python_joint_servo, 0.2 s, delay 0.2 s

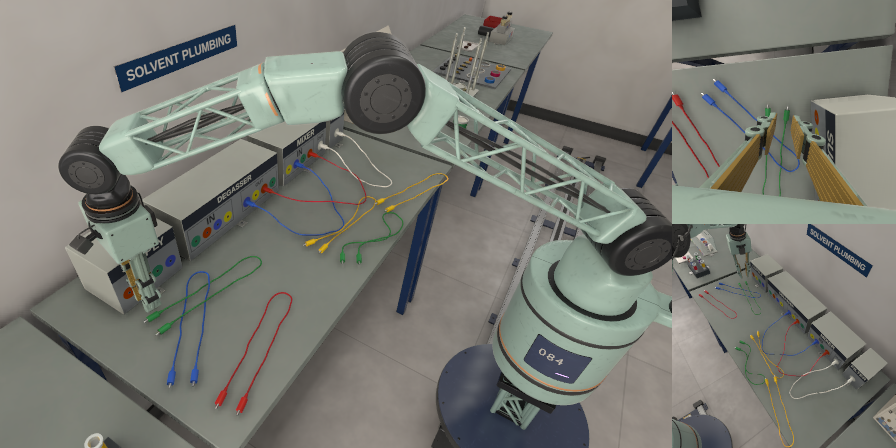R joints 54 57 55 0 68 -40, 629 -824 909, -1 1 -100, -23 -97 0, 30. Torso joints 41. Camera 959 -192 1651, -67 -37 -65, -52 85 5
arm.servo_j([0.940, 0.996, 0.965, -0.005, 1.191, -0.702])
arm.gripper.move(0.030)
torso.move(0.041)

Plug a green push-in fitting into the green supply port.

arm.servo_j([0.946, 1.006, 0.966, -0.001, 1.170, -0.711])
